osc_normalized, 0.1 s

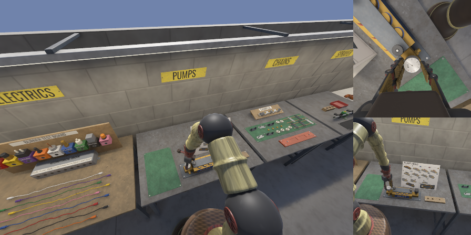R 500 133 101, 0 -1 -100, -95 30 0, 50. Base. Camera 60 198 1058, 72 5 -69, 7 -100 0

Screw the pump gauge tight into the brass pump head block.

[-0.001, -0.003, -0.001, -0.002, -0.001, -0.035, 0.01, 0.000, 0.000, 0.000]
